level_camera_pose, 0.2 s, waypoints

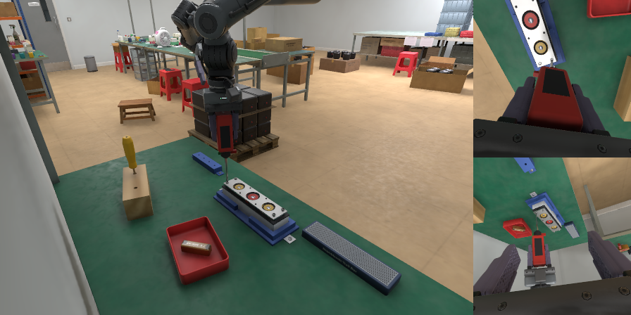R -67 202 950, 25 76 -60, 92 0 39, 94. L -39 298 696, 1 100 0, -99 1 -15, 46. Base. Camera 515, -1 47 88, 100 2 0
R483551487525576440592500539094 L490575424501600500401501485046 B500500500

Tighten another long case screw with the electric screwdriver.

R483551488 L491577424500600500401500485037
